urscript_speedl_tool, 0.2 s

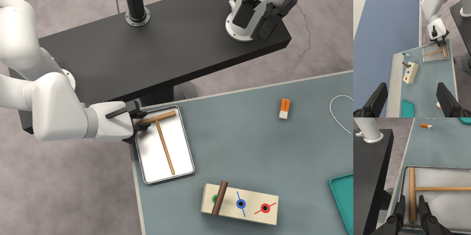R -105 860 259, 73 65 23, 30 1 -96, 27. L 137 517 338, -42 63 -66, -18 65 74, 89. Camera 1698, 0 95 30, 100 0 0

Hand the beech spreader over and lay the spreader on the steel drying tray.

speedl(in_tool([0.074, -0.001, -0.086, 0.00, 0.00, 0.00]), a=5) # right
rq_move(178) # right
speedl(in_tool([0.000, 0.000, 0.000, 0.00, 0.00, 0.00]), a=5) # left
rq_move(0) # left
